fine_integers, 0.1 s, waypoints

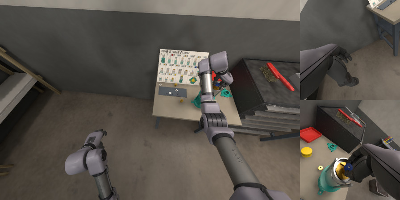R 579 -519 1034, 1 0 -100, -26 -97 0, 16, tips 15 31 124, 22 64 125, 5 61 125, -12 43 56, -28 40 51. L 345 263 915, -1 6 -100, -100 2 1, 59, tips 15 -10 125, 24 -84 126, 5 -84 125, -14 -85 122, -36 -84 109. Base. Camera 225 -9 1573, 48 -7 -87, -14 -99 0
57929,-51922,103418,31135,-4102,85,1601,1474,3120,12379,2197,6380,12462,500,6062,12456,-1175,4260,5570,-2769,3986,5066,34522,26293,91452,-21772,22217,781,5948,1521,-967,12469,2387,-8417,12575,500,-8415,12512,-1417,-8485,12157,-3588,-8429,10940,0,0,0

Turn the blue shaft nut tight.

58018,-52037,103520,31172,-4103,45,143,1880,4621,11979,2097,5681,12263,500,5553,12254,-1163,4247,5583,-2720,3879,5157,34675,26194,91439,-21654,22128,723,5977,1527,-936,12469,2361,-8439,12575,500,-8420,12508,-1443,-8464,12156,-3553,-8441,10937,-22,50,-1
